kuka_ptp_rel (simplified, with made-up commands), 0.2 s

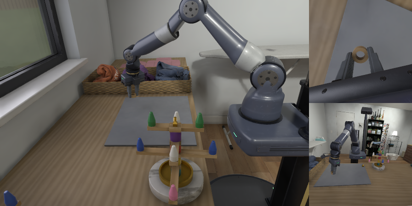R joints 20 55 62 -7 54 -144, 616 -228 84, 10 -14 -98, -80 -61 0, 30. Torso joints 479. Camera 422 775 524, 8 -89 -44, -100 -6 -5

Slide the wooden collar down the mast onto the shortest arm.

PTP_REL {A1 -3.15, A2 -5.75, A3 7.86, A4 0.16, A5 -2.01, A6 -1.07}
GRIP(19.8)
